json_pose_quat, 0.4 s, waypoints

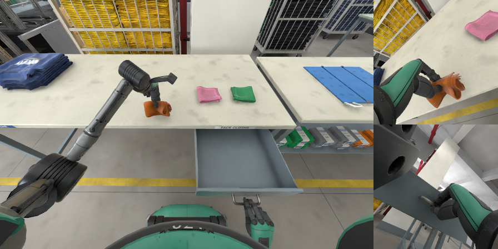R 199 -236 705, 95 -1 -32, 32 0 95, 0, tips 16 41 123, 20 50 125, 5 44 123, -10 43 56, -22 42 51. L 563 138 899, 0 0 -100, -100 -6 0, 6, tips 14 -29 125, 25 -50 126, 6 -51 126, -10 -43 56, -22 -42 51. Base. Head 0 45. Camera 139 0 1283, 61 0 -79, 0 -100 0
{"right": {"position": [0.199, -0.236, 0.705], "rotation": [0.412, 0.577, 0.574, 0.409], "gripper": 0.000, "thumb": [0.016, 0.041, 0.123], "index": [0.020, 0.050, 0.125], "middle": [0.005, 0.044, 0.123], "ring": [-0.010, 0.043, 0.056], "little": [-0.022, 0.042, 0.051]}, "left": {"position": [0.563, 0.138, 0.899], "rotation": [0.000, 0.729, -0.684, -0.002], "gripper": 0.006, "thumb": [0.014, -0.029, 0.125], "index": [0.025, -0.050, 0.126], "middle": [0.006, -0.051, 0.126], "ring": [-0.010, -0.043, 0.056], "little": [-0.022, -0.042, 0.051]}, "base": [0.000, 0.000, 0.000], "head": [0.001, 0.779]}

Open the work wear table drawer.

{"right": {"position": [0.182, -0.237, 0.704], "rotation": [0.410, 0.578, 0.576, 0.407], "thumb": [0.019, 0.068, 0.109], "index": [0.019, 0.035, 0.118], "middle": [0.005, 0.035, 0.116]}, "left": {"position": [0.562, 0.137, 0.900], "rotation": [-0.001, 0.729, -0.684, -0.001], "gripper": 0.000, "thumb": [0.019, -0.067, 0.110], "index": [0.018, -0.032, 0.117], "middle": [0.004, -0.034, 0.116], "little": [-0.021, -0.041, 0.051]}, "base": [0.000, 0.000, 0.001]}
